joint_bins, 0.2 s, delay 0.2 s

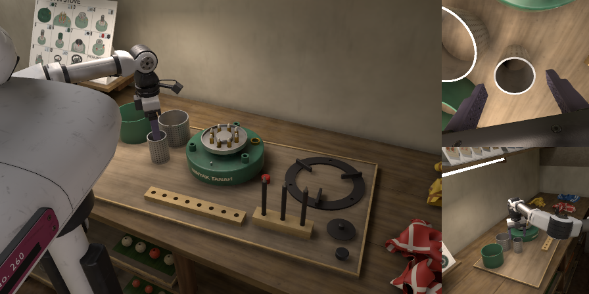R joints -54 106 89 102 74 88 14, 738 13 132, -1 0 -100, -89 -46 0, 80. Torso joints 560. Base. Camera -163 -446 779, 77 22 -60, 23 -97 -5

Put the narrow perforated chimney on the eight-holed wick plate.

129 123 135 131 135 122 126 185 128 128 128 128
